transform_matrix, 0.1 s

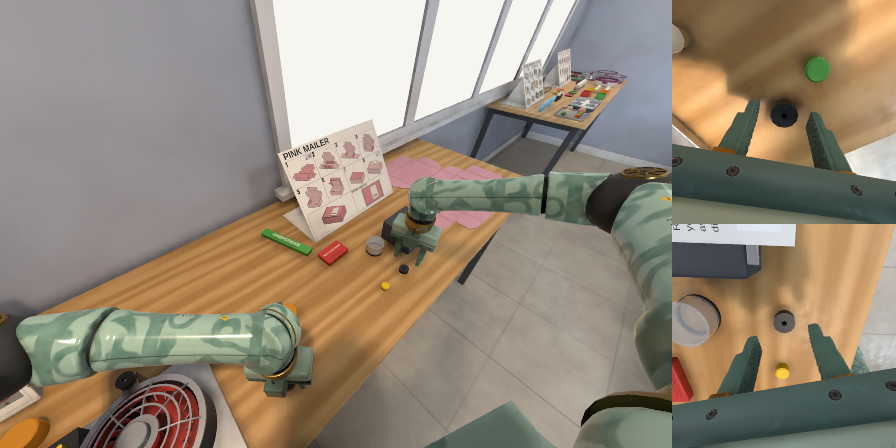R 483 -361 867, 0 0 -100, -79 -61 0, 50. L 312 15 824, 0 1 -100, -38 -92 -1, 50. Base. Camera 143 -28 1385, 70 -25 -67, -34 -94 0
right matrix: 0.609 -0.793 0.003 0.483 -0.793 -0.609 0.002 -0.361 0.001 -0.004 -1.000 0.867; gripper: 0.050
left matrix: 0.923 -0.384 0.000 0.312 -0.384 -0.923 0.006 0.015 -0.002 -0.005 -1.000 0.824; gripper: 0.050
base: 0.000 0.000 0.000

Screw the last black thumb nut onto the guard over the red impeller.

right matrix: 0.607 -0.795 0.004 0.483 -0.795 -0.607 0.002 -0.361 0.001 -0.005 -1.000 0.867
left matrix: 0.923 -0.384 0.002 0.313 -0.384 -0.923 0.004 0.015 0.001 -0.004 -1.000 0.817
base: 0.000 0.000 -0.001
